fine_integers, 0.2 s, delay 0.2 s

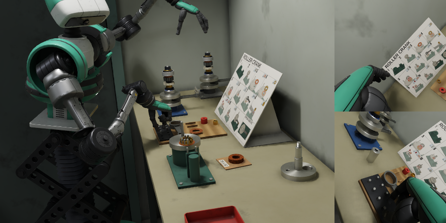R 343 51 44, 2 3 -100, 70 72 3, 6, tips 15 32 125, 15 62 126, 7 44 74, -10 41 66, -22 39 59. L 480 294 384, 0 -1 -100, -100 1 0, 96, tips 15 12 123, 21 -106 124, 4 -106 125, -13 -107 122, -28 -104 102. Base. Camera 581 -1564 660, -12 94 -32, 99 10 -8
34305,5101,4422,11819,29038,475,580,1476,3188,12453,1529,6168,12573,655,4368,7391,-986,4072,6617,-2163,3948,5920,48000,29426,38411,22084,-22304,148,9600,1507,1201,12308,2105,-10568,12422,397,-10622,12529,-1254,-10687,12156,-2814,-10441,10219,0,0,0

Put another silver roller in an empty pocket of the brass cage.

34336,5095,3988,11820,29042,486,590,1481,3251,12456,1514,6117,12568,651,4370,7403,-987,4075,6632,-2140,3947,5853,48005,29436,38400,22086,-22303,146,9600,1510,1199,12309,2108,-10568,12423,399,-10622,12529,-1252,-10687,12155,-2814,-10442,10219,2,3,-4
